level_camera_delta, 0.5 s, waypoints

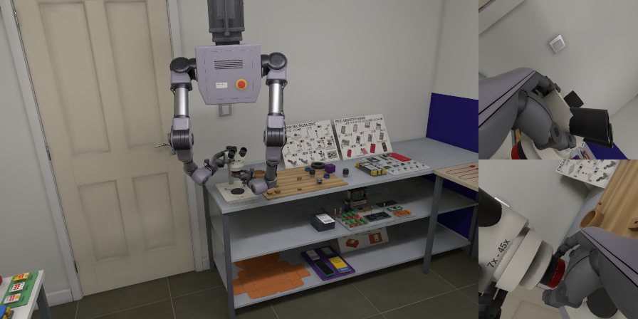R -48 727 1845, -86 0 51, 51 13 85, 36, tips 15 11 124, 24 81 126, 5 44 72, -11 40 65, -27 38 58. L -81 620 1840, 95 -11 29, 31 18 -93, 76, tips 15 -5 125, 25 -100 126, 5 -91 126, -12 -43 56, -28 -40 51. Base. Camera 1639, -2 33 94, 100 5 0

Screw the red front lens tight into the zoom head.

R501500501500502500493t500505500i500495500m500499502r500500501l500499502 L501500501501500500485t503455491i502514503m498524496r500500500l500500500 B500500500
